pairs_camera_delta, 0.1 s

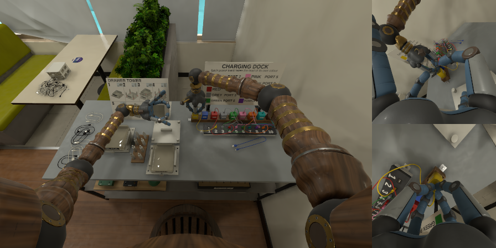R 68 -91 1033, 4 62 79, 11 -79 61, 1, tips 0 -9 178, 13 2 177, -2 11 178, -12 -2 179. L -101 -83 894, 100 0 0, 0 81 -59, 40, tips 0 30 162, 146 0 158, 0 -30 163, -145 0 158. Base. Head 0 54. Camera 886, 0 -58 -81

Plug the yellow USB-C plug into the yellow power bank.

R: position x=+0 y=+3 z=+3 rotation rx=-0.1 ry=-0.1 rz=+0.1 grip=-1 thumb thumb_x=+0 thumb_y=+9 thumb_z=-5 index index_x=-12 index_y=-2 index_z=-7 middle middle_x=+2 middle_y=-14 middle_z=-8 ring ring_x=+16 ring_y=+1 ring_z=-9 | L: position x=+0 y=+0 z=+0 grip=+1 thumb thumb_x=+0 thumb_y=+0 thumb_z=+0 index index_x=+0 index_y=+0 index_z=+0 middle middle_x=+0 middle_y=+0 middle_z=+0 ring ring_x=+0 ring_y=+0 ring_z=+1 | base forward=+0 left=+0 turn_left=+0.0 | head pan=+0.0 tilt=+0.1
